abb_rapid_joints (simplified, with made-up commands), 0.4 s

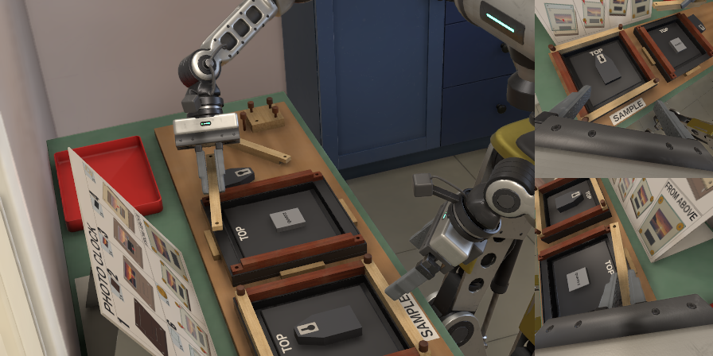R joints 85 44 -103 74 -52 49 -63, 559 -166 103, 17 62 -77, 96 -26 0, 16. L joints 10 73 -19 134 -109 55 2, 388 213 143, 45 -46 -77, -71 -71 0, 110. Torso joints 436. Base. Camera 872 1083 955, -26 -79 -55, -93 36 -8
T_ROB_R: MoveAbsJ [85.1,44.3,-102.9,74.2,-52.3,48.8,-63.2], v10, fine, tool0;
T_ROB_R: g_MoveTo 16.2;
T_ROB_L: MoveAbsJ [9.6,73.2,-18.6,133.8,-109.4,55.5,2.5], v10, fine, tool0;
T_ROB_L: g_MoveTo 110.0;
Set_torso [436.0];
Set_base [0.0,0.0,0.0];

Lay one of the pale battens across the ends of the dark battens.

T_ROB_R: MoveAbsJ [80.9,32.2,-99.1,60.8,-50.0,55.8,-73.9], v150, fine, tool0;
T_ROB_R: g_MoveTo 0.2;
T_ROB_L: MoveAbsJ [9.6,73.2,-18.6,133.9,-109.4,55.4,2.5], v10, fine, tool0;
Set_base [-0.2,0.0,0.0];
